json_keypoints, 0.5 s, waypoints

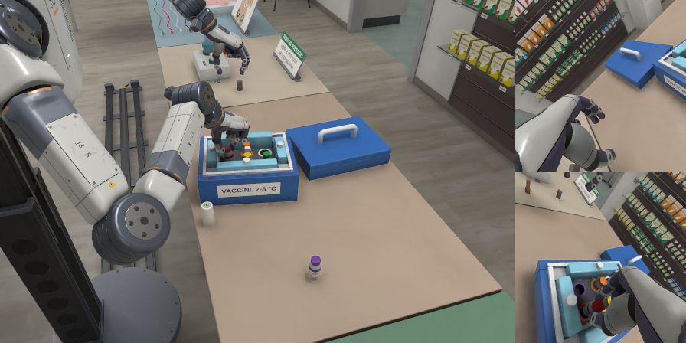R 439 -75 126, 1 0 -100, 83 56 1, 8, tips 15 28 124, 16 58 124, 6 45 63, -10 43 56, -22 42 50. L 517 234 194, 0 0 -100, -98 19 0, 52, tips 15 -13 125, 24 -80 125, 6 -80 125, -10 -40 66, -21 -39 59. Base. Camera 295 -889 728, 20 75 -64, 96 -27 -1
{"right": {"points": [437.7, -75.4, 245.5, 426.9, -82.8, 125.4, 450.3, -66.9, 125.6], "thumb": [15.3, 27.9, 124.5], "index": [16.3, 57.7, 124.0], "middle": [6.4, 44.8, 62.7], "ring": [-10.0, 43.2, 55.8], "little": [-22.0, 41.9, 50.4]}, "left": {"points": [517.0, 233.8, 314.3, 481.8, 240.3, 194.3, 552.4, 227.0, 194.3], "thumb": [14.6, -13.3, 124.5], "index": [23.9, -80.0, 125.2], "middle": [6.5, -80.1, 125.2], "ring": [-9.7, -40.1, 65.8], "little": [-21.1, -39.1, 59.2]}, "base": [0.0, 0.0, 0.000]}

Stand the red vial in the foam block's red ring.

{"right": {"points": [440.3, -77.1, 225.5, 431.7, -82.9, 105.5, 448.3, -71.7, 105.5], "thumb": [17.2, 40.7, 121.4], "index": [17.1, 49.5, 122.2], "middle": [6.4, 44.8, 62.6], "ring": [-10.1, 43.4, 55.7], "little": [-21.6, 42.0, 50.3]}, "left": {"points": [519.3, 234.0, 313.3, 483.5, 240.6, 193.4, 554.5, 227.2, 193.2], "thumb": [14.6, -13.4, 124.5], "index": [23.9, -80.4, 125.2], "middle": [6.6, -80.9, 125.1], "ring": [-9.7, -40.2, 65.0], "little": [-21.6, -40.0, 57.9]}, "base": [0.0, 0.9, 0.000]}
